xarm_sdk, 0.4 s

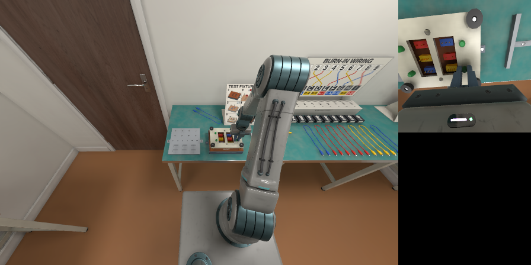R 500 -99 884, 0 0 -100, -1 -100 0, 11. Base. Camera 0 149 1572, 63 -1 -78, -1 -100 0
arm.set_servo_cartesian([499.8, -98.6, 884.0, 179.9, -0.2, -0.6])
arm.set_gripper_position(87)
base.move(0.0, 0.0, 0.0)

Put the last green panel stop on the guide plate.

arm.set_servo_cartesian([499.9, -98.5, 882.9, 179.9, -0.1, -0.6])
arm.set_gripper_position(180)
